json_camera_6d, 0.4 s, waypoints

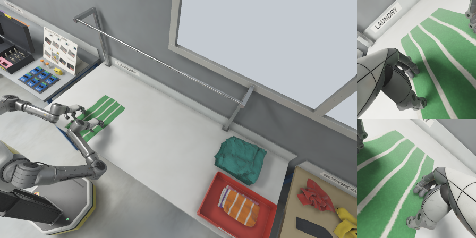R -673 71 1575, -11 52 85, 57 -66 48, 57, tips 13 14 134, 25 88 135, 7 88 135, -11 88 131. L -828 -28 1620, -10 53 84, -57 66 -48, 57, tips 13 -14 134, 25 -88 135, 6 -88 135, -11 -88 131. Base. Camera 1461, 11 -53 -84
{"right": {"position": [-0.673, 0.071, 1.575], "rotation": [-0.812, -0.537, 0.228, 0.574, -0.665, 0.479], "gripper": 0.057, "thumb": [0.013, 0.014, 0.134], "index": [0.025, 0.088, 0.135], "middle": [0.007, 0.088, 0.135], "ring": [-0.011, 0.088, 0.131]}, "left": {"position": [-0.828, -0.028, 1.620], "rotation": [0.816, 0.529, -0.232, -0.569, 0.665, -0.485], "gripper": 0.057, "thumb": [0.013, -0.014, 0.134], "index": [0.025, -0.088, 0.135], "middle": [0.006, -0.088, 0.135], "ring": [-0.011, -0.088, 0.131]}, "base": [0.000, 0.000, 0.000]}

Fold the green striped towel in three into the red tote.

{"right": {"position": [-0.674, 0.075, 1.580], "rotation": [-0.812, -0.537, 0.228, 0.574, -0.664, 0.479], "gripper": 0.057, "thumb": [0.013, 0.014, 0.134], "index": [0.025, 0.088, 0.135], "middle": [0.007, 0.088, 0.135], "ring": [-0.011, 0.088, 0.131]}, "left": {"position": [-0.828, -0.024, 1.626], "rotation": [0.816, 0.529, -0.233, -0.569, 0.664, -0.484], "gripper": 0.057, "thumb": [0.013, -0.015, 0.134], "index": [0.025, -0.087, 0.135], "middle": [0.006, -0.087, 0.135], "ring": [-0.011, -0.088, 0.131]}, "base": [0.000, 0.000, 0.000]}
